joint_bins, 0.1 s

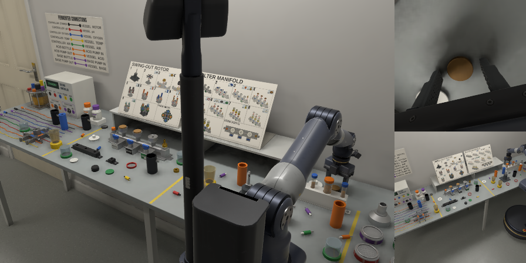R joints 7 73 43 0 64 13, 686 -76 17, 0 0 -100, -35 -94 0, 63. Torso joints 576. Base. Camera -642 -243 853, 75 50 -43, 55 -84 -1

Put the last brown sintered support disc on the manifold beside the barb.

128 128 128 128 128 128 71 128 128 128 128
